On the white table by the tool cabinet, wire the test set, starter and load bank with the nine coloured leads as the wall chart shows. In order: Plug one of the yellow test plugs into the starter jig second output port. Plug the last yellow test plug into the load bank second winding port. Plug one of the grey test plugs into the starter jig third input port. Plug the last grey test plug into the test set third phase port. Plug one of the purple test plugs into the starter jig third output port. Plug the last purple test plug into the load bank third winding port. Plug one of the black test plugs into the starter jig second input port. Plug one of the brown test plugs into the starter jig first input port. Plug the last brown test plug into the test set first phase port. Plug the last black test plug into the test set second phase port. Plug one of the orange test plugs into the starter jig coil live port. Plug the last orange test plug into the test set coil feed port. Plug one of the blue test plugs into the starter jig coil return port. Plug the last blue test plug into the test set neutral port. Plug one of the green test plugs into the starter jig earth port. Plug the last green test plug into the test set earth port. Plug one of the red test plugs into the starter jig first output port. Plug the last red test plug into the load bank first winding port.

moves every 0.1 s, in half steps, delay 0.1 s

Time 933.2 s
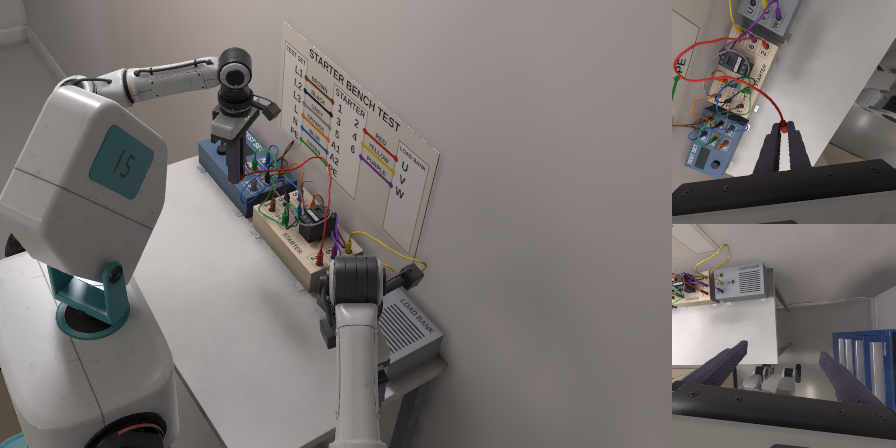C543 R532731416511596525539520410128e524703334 L477762554503600499466500406013e403714545

L611508457492502476500e549502496
L612514465492500476500e550506494
L613516472492500476500e553510493
L614522479492502476500e555516492
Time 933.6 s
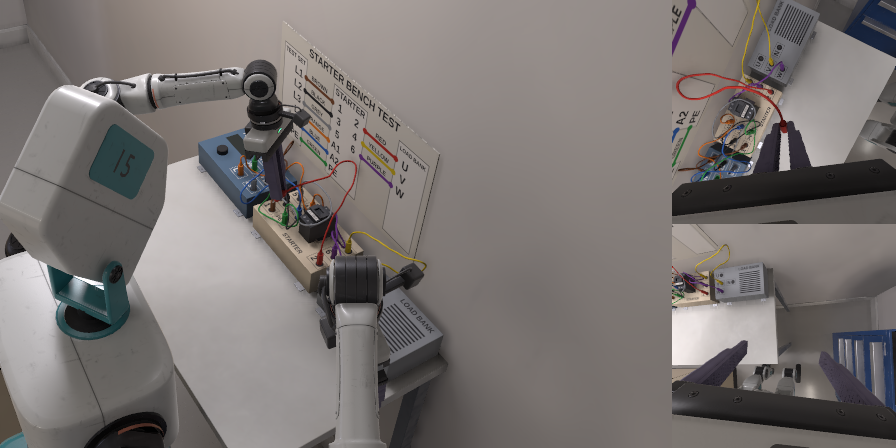C543 R532731417511596525539520410128e524703334 L501763544520598492465499406013e415713543

L615526482492502476500e556520490
L614528483492502476500
L613530485492502476500
L610538491493500474500
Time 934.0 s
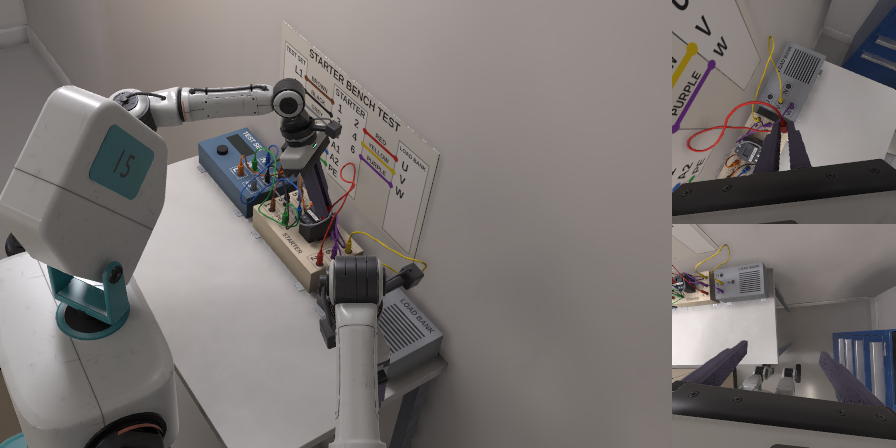C543 R532731417511596525539520410128e524703334 L525768540535592485463499407013e428717541

L606548498493500474500
L589566505492502476500e543552486
L567584509492502476500
L535592511492502476500
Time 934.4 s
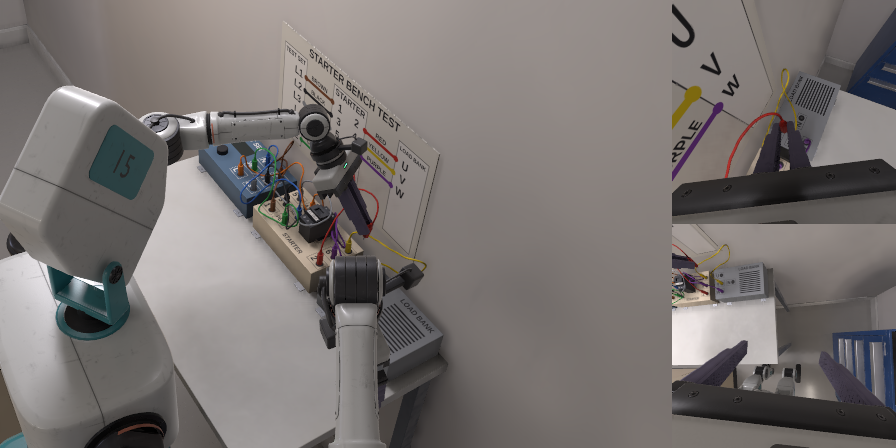C543 R532731416511596526539520410128e524704334 L548778538550584478462499408012e440727537

L509592509491504478500
L495578509494506481500
L496560504496506487500
L497542501
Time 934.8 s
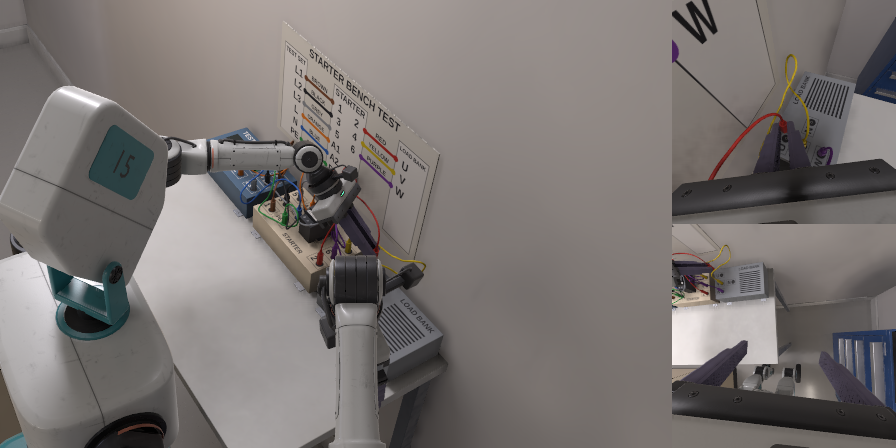C543 R532731417511596526539520410128e524704334 L552797539562573472459500409012e438742539

L499530502499500497500
L499520502
L499514502
L498516499e504500500
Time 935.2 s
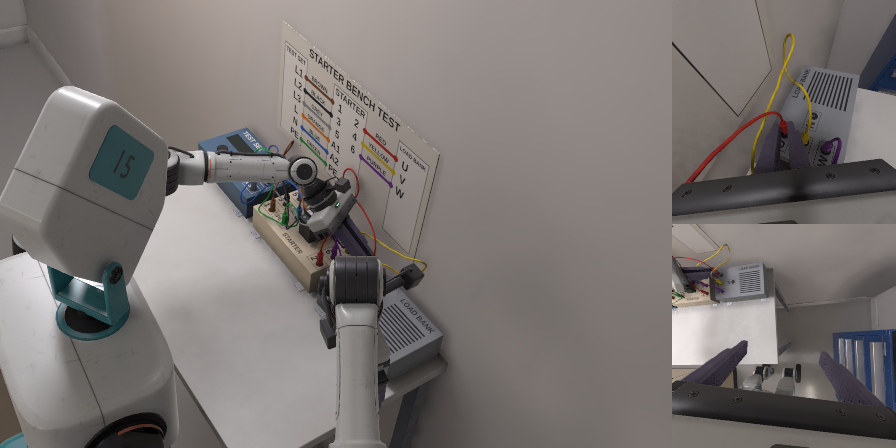C543 R532731417510596526539520410128e524704334 L552804539564570470458500409012e437748539

L498518499501502503500
L499512502
hold
hold
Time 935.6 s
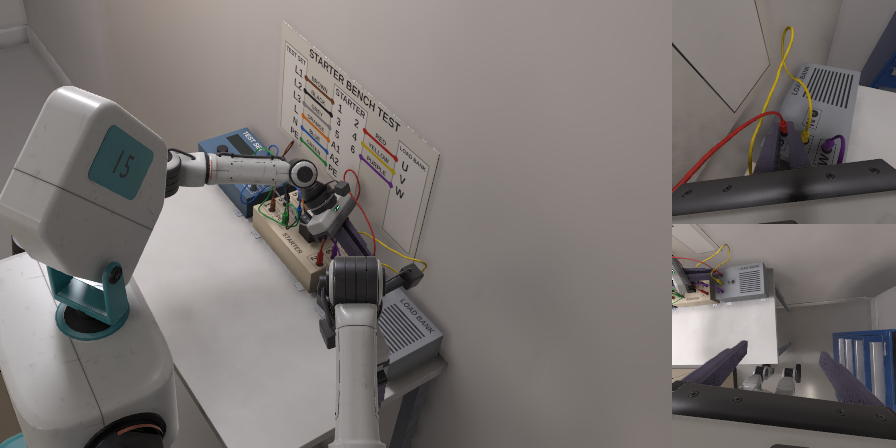C543 R532731416511596526539520410128e524703334 L552806539564571469457500410012e437748539

L497518501
L496530500500500504500
L493538501501500507500
L491546500
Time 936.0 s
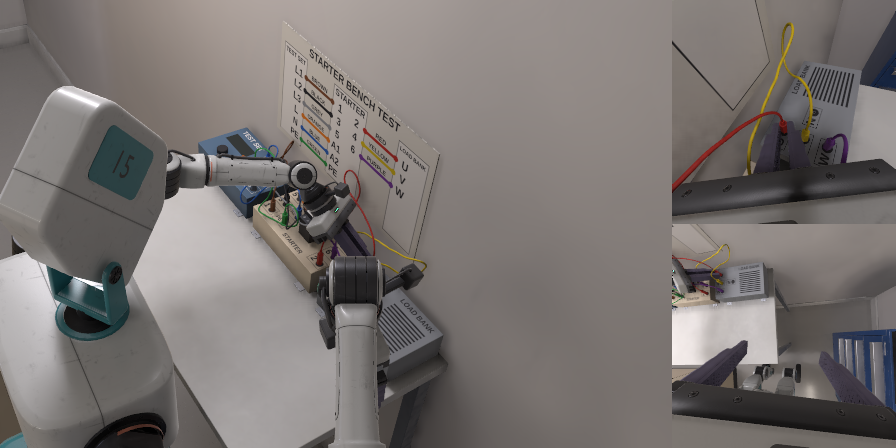C543 R532731416511596526539520410128e524704334 L552807539564570469457499410012e438749539

L491544500502502510500
L491538500502502510500
L493526501501500507500
L496512500501500503500
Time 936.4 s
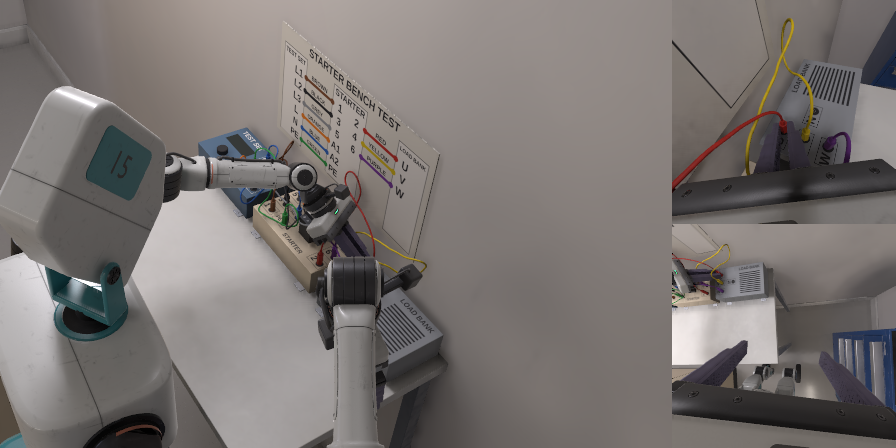C543 R531731416511596526539520410128e524704334 L552809539564571469457500410012e438750538

L498502499502500501500
L500496500
L500494500500500500500
hold
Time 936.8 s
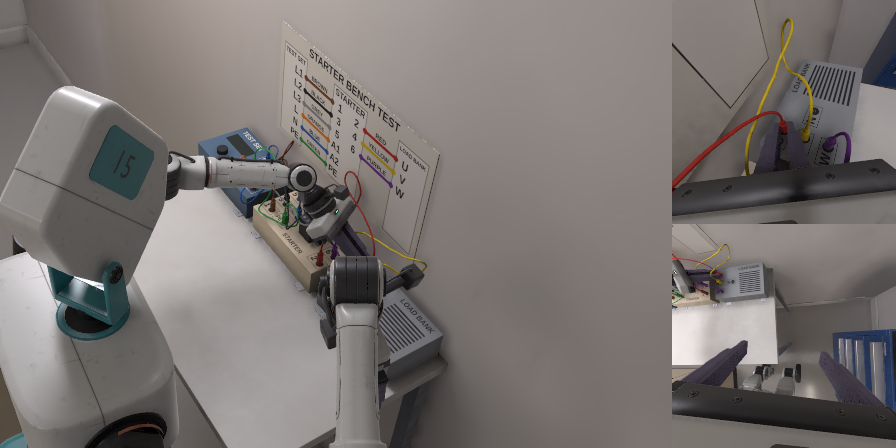C543 R532731417510596525539520410128e524704334 L552809539564571470457500410012e437749539

hold
L500500500500500500500
hold
hold
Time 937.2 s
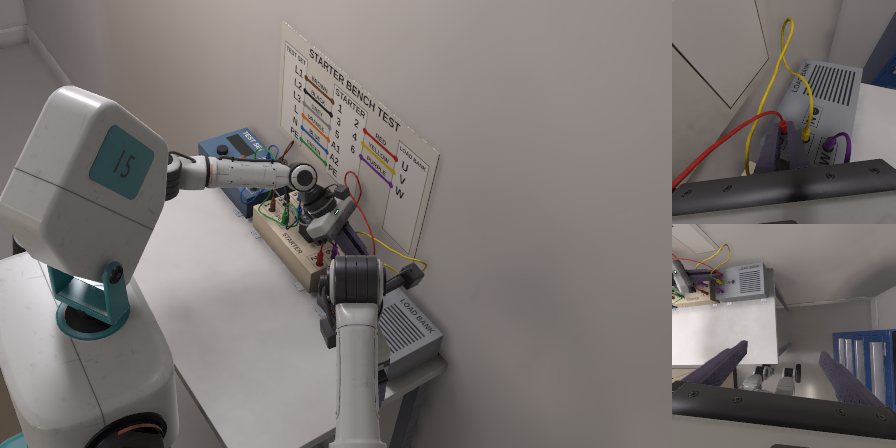C543 R532731417511596526539520410128e524704334 L552809539564571470457500410012e437749539

hold
L500500500500500500510
L500500500500500500507
hold
L498500499
L497492501500498500500
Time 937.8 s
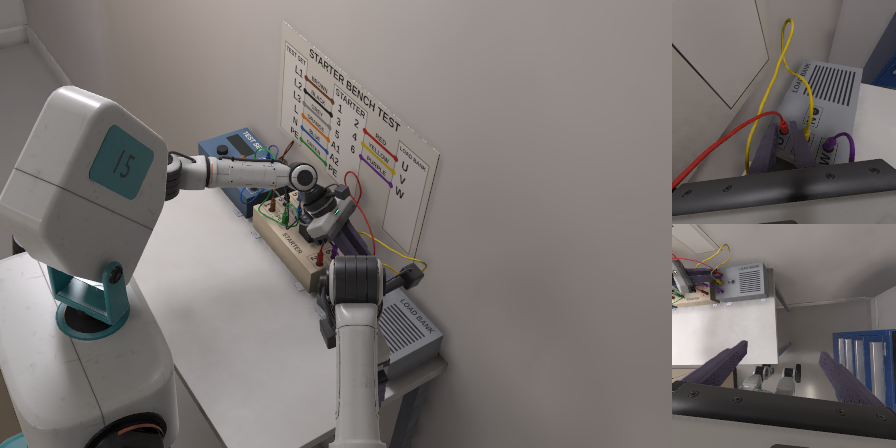C543 R532731417511596526539520410128e524704334 L552808539564571470457500410022e438749539

L491472504501494503500
L484450505504488506500
L473432504505480512500
L459428497505472516500
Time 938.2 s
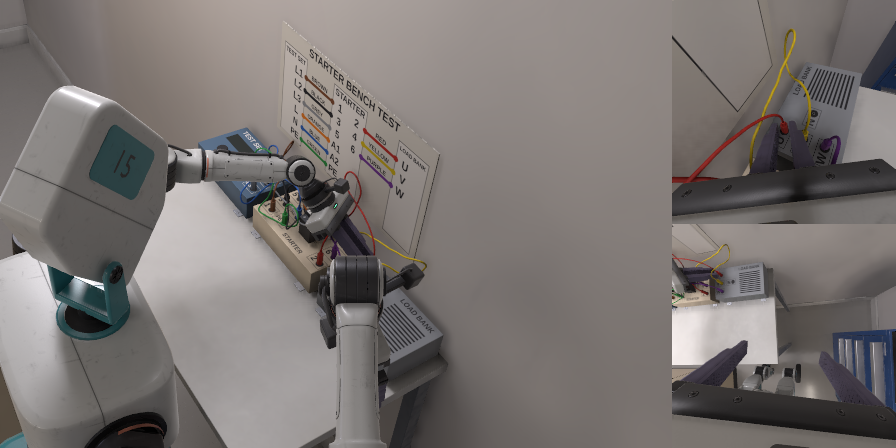C543 R532731417510596526539520410128e524704334 L550803540564573474462500408019e434745541

L439440483504470518500e448422519
L424460468502468519500e448432514
L416484458501468521500e451446509
L412500453501468521500e460458504
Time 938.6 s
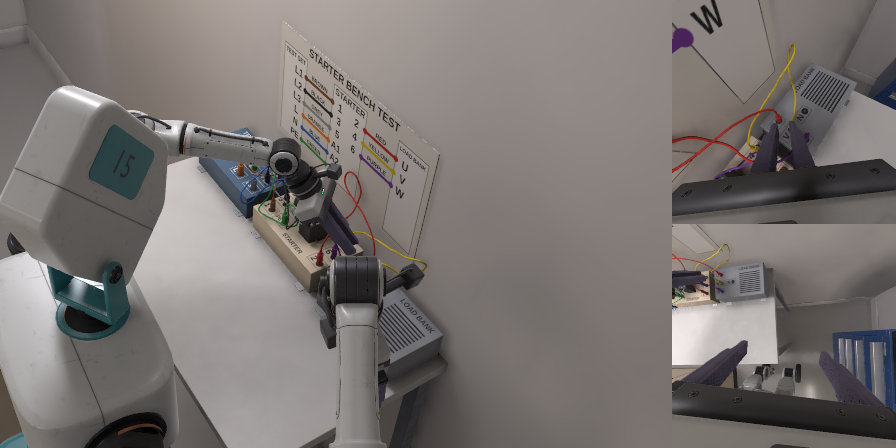C543 R532731416510596526539520410128e524704334 L535789535557582492486500401019e421727545

L410506452500468522500e468466502
L407506453498468521500e473472500
L405502457495468522500e476474499
L405500461495468522540
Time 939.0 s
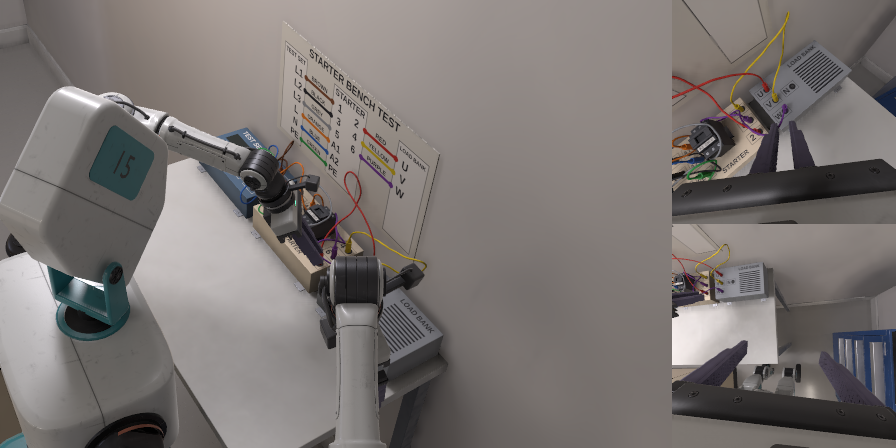C543 R532731416510596526539520410128e524704334 L516790525545589505510500401019e414720546

L404498463495468522540
L404500465494468521540
L405506466492468521540e478488500
L409516468490468520540e480490499
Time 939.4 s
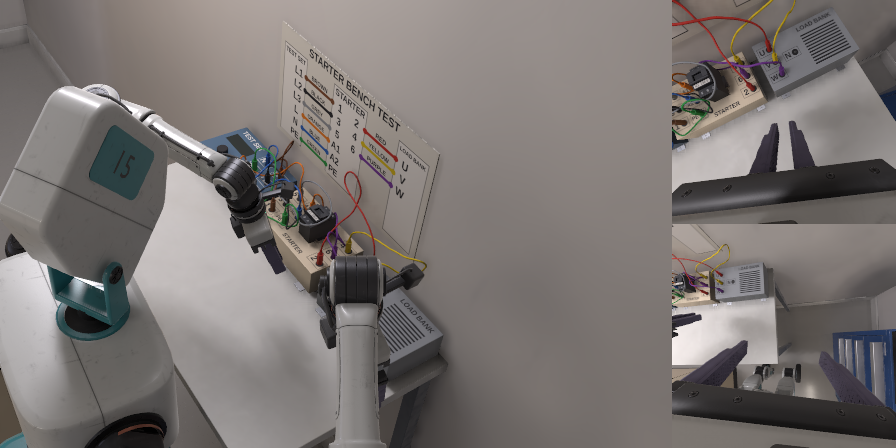C543 R532731417510596526539520410128e524704334 L498789519532594511531500405022e410718546

L420522471490470520526
L436524477491472518500
L457522483493478514500
L472516488493486510500
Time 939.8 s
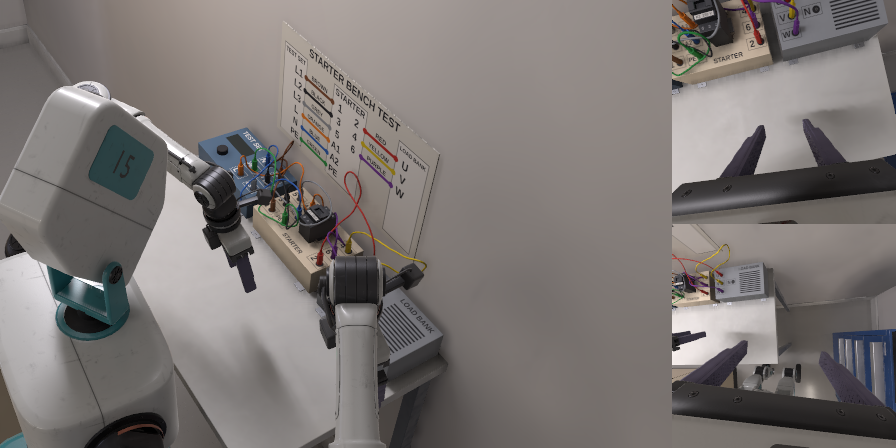C543 R532731417510596526539520410128e524704334 L481793513518598510552500414070e406717546

hold
L496502498499498502500
hold
hold
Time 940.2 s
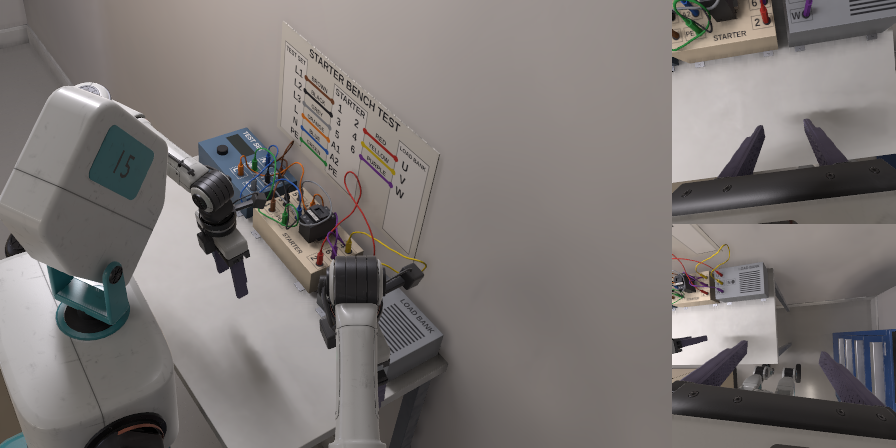C543 R532731417511596526539520410128e524704334 L477795511513599509557500418070e406718546

hold
hold
hold
hold
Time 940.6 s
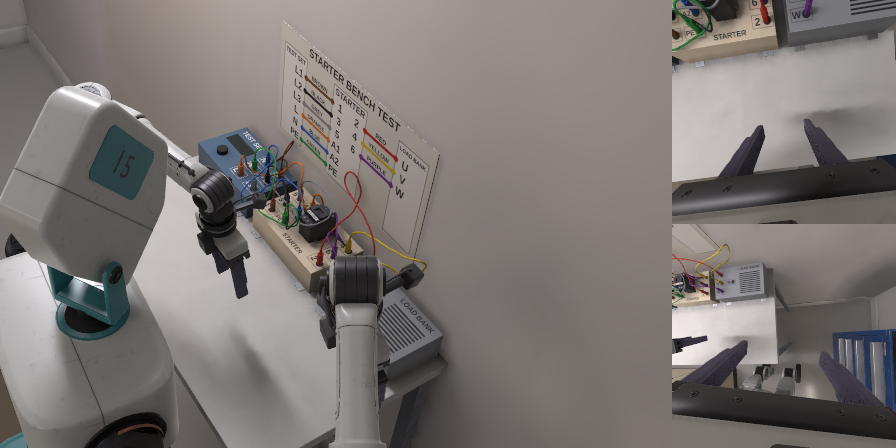C543 R532731417511596526539520410128e524704334 L477795511513599509557500418070e406718546

hold
hold
hold
hold
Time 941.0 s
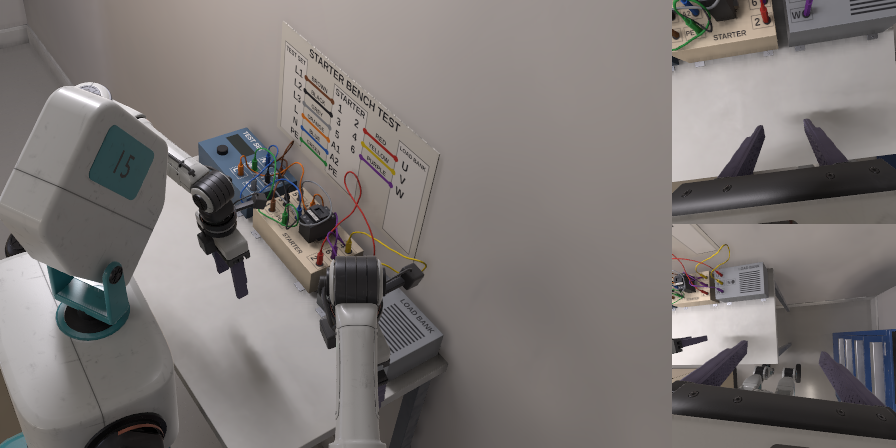C543 R532731417511596526539520410128e524704334 L477795511513599509557500418070e406718546

done
